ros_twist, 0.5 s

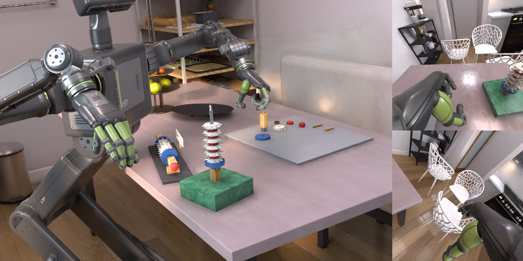R 299 -462 267, 0 0 -100, 94 -35 -1, 96, tips 15 -12 123, 21 106 124, 4 106 125, -13 107 122, -28 104 102. L 441 119 197, -14 -44 -89, -95 30 0, 23, tips 16 -19 106, 17 -72 107, 7 -43 73, -9 -40 66, -21 -39 59. Base. Camera 816 -1284 604, -35 89 -30, 93 35 -8

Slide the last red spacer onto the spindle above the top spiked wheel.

right_twist: {linear: {x: -0.001, y: 0.001, z: 0.001}, angular: {x: 0.00, y: 0.00, z: 0.00}}
right_gripper: {position: 0.096}
right_thumb: {thumb_x: 0.000, thumb_y: 0.000, thumb_z: 0.000}
right_index: {index_x: 0.000, index_y: 0.000, index_z: 0.000}
right_middle: {middle_x: 0.000, middle_y: 0.000, middle_z: 0.000}
right_ring: {ring_x: 0.000, ring_y: 0.000, ring_z: 0.000}
right_little: {little_x: 0.000, little_y: 0.000, little_z: 0.000}
left_twist: {linear: {x: 0.009, y: 0.246, z: -0.059}, angular: {x: 0.13, y: 0.01, z: 1.19}}
left_gripper: {position: 0.022}
left_thumb: {thumb_x: 0.000, thumb_y: -0.003, thumb_z: 0.000}
left_index: {index_x: 0.000, index_y: -0.003, index_z: 0.000}
left_middle: {middle_x: 0.000, middle_y: 0.000, middle_z: 0.003}
left_ring: {ring_x: -0.002, ring_y: 0.000, ring_z: 0.001}
left_little: {little_x: 0.000, little_y: 0.000, little_z: 0.000}
cmd_vel: {linear: {x: 0.000, y: 0.000}, angular: {z: 0.000}}
